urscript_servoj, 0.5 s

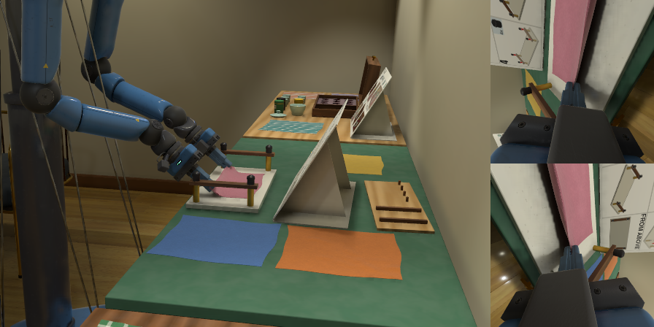R joints -42 -13 87 -48 -43 -21, 431 -49 845, 76 1 -65, 65 0 76, 2. L joints -11 -23 94 -22 -24 -63, 430 182 845, 76 1 -65, -65 0 -76, 2. Torso joints 812. Base. Camera 810 -1610 1338, -17 95 -26, 98 18 2
servoj([-0.7398, -0.2349, 1.5171, -0.8388, -0.7547, -0.3601]) # right
rq_move(249) # right
servoj([-0.1927, -0.3953, 1.6383, -0.3851, -0.4153, -1.0918]) # left
rq_move(250) # left
set_torso([0.812])
set_base([0.000, 0.000, 0.0000])

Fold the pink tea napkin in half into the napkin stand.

servoj([-0.7659, -0.2439, 1.4989, -0.8765, -0.7555, -0.3027]) # right
rq_move(250) # right
servoj([-0.2009, -0.4105, 1.6195, -0.4422, -0.3771, -1.0264]) # left
rq_move(255) # left
set_base([0.000, 0.000, -0.0001])
